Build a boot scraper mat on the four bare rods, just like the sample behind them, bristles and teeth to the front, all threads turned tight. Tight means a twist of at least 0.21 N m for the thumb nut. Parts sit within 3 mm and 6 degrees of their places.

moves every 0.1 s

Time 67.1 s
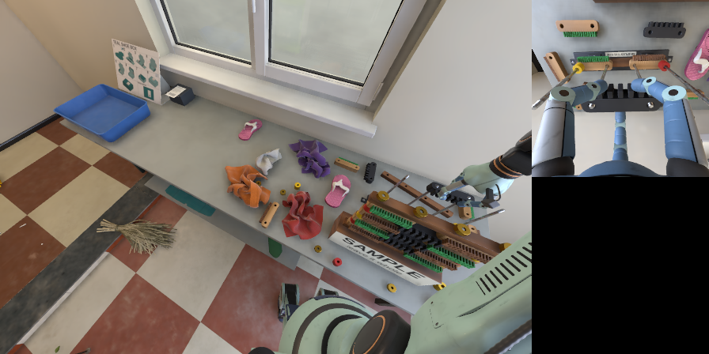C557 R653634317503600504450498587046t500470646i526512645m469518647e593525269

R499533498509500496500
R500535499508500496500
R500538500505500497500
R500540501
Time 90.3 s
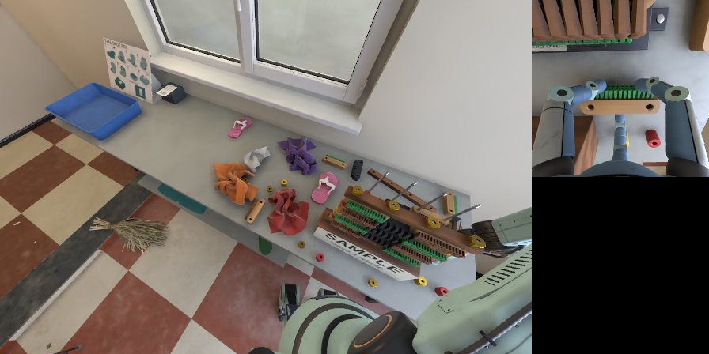C557 R656684288506599511550506414051t500468646i528515646m467518647e615542268

R498448490
R498440486499498501500
R497439485499495501500i495497498m512494497
R498441485498488499500
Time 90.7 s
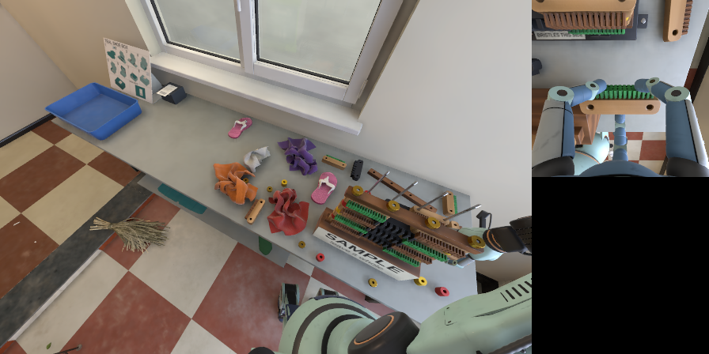C557 R655658283506599511553506416051t500469646i528516646m467518647e602525259

R498441486497480499500
R499445487497474499500t500504499i495500499m511493497
R499447487497471499500
R499451488496469499500i494502499
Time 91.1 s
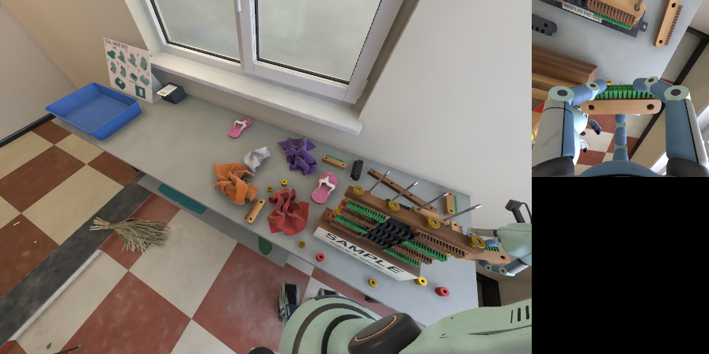C557 R654636277505599510576502436050t500469646i528513645m468519647e588514250

R499453489496468499500
R499454490497467500500
R499456491497466500500m510492497
R498459493497465500500
